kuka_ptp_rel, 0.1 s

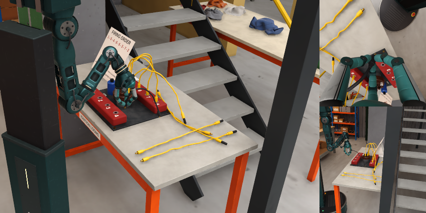R joints 21 -2 141 -38 -111 -134, 311 -153 1067, 10 -1 -100, -3 100 -1, 10, tips 0 -13 151, 12 7 151, -12 7 151. Torso joints 827. Base. Camera -1005 -1016 1952, 77 40 -50, 49 -87 6

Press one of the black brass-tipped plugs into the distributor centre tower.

PTP_REL {A1 -3.16, A2 0.63, A3 -1.80, A4 -0.41, A5 0.16, A6 4.53}
GRIP(17.5)
